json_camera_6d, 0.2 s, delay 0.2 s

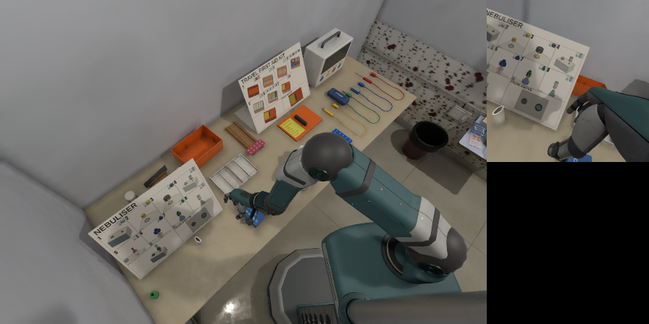R -45 183 1018, -35 61 71, -60 -73 33, 44, tips 15 6 124, 15 87 125, 6 44 74. Base. Camera 1904, 1 -50 -87
{"arm": {"position": [-0.045, 0.183, 1.018], "rotation": [-0.721, 0.311, -0.619, -0.599, -0.729, 0.332], "gripper": 0.044, "thumb": [0.015, 0.006, 0.124], "index": [0.015, 0.087, 0.125], "middle": [0.006, 0.044, 0.074]}, "base": [0.000, 0.000, 0.000]}

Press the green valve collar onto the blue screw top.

{"arm": {"position": [-0.119, 0.251, 0.994], "rotation": [-0.641, 0.295, -0.709, -0.661, -0.681, 0.314], "gripper": 0.044, "thumb": [0.015, 0.006, 0.124], "index": [0.015, 0.087, 0.125], "middle": [0.006, 0.043, 0.073]}, "base": [0.000, 0.000, 0.000]}
